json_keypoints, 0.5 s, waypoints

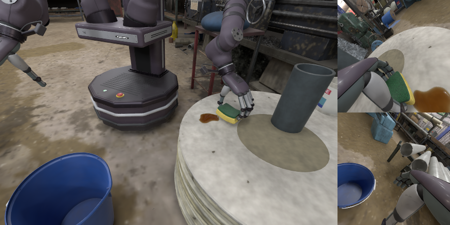R 657 112 502, 0 0 -100, 100 0 0, 114, tips 15 -24 137, 21 109 141, 4 109 141, -13 110 136, -28 111 118. L 239 673 356, 2 5 -100, -43 -90 -5, 74, tips 16 3 140, 21 -86 141, 4 -86 140, -13 -82 136, -28 -83 120. Camera 841 719 747, -72 -39 -58, -47 88 0
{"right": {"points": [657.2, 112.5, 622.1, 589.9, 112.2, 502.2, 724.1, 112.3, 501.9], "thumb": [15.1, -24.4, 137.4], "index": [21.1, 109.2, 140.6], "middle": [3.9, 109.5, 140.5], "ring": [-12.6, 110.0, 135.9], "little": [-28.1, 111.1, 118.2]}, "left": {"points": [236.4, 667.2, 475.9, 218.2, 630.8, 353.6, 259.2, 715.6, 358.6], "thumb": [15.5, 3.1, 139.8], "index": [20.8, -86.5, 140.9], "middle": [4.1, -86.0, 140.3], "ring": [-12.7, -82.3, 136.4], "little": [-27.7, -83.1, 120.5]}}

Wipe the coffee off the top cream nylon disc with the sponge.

{"right": {"points": [657.1, 112.1, 622.0, 589.9, 111.9, 502.1, 724.1, 112.0, 502.0]}, "left": {"points": [233.0, 654.6, 454.0, 218.1, 624.9, 332.1, 252.6, 696.0, 336.2], "thumb": [14.6, 0.2, 139.8], "index": [20.8, -83.9, 140.7], "middle": [4.1, -84.3, 139.7], "ring": [-12.5, -80.7, 136.1], "little": [-27.7, -82.9, 120.5]}}
